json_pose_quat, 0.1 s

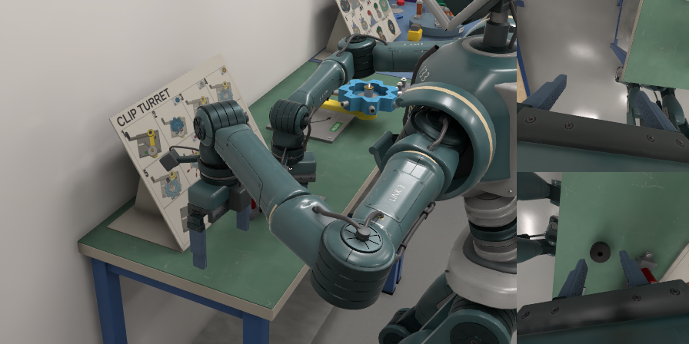R 361 101 52, 0 -1 -100, 82 57 0, 52. L 301 418 181, 1 0 -100, 0 -100 0, 110. Base. Camera -195 1113 798, 46 -74 -50, -85 -53 1
{"right": {"position": [0.361, 0.101, 0.052], "rotation": [0.003, 0.462, 0.887, -0.003], "gripper": 0.052}, "left": {"position": [0.301, 0.418, 0.181], "rotation": [0.001, 1.000, 0.000, 0.004], "gripper": 0.110}, "base": [0.000, 0.000, 0.000]}

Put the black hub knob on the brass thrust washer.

{"right": {"position": [0.359, 0.101, 0.046]}}
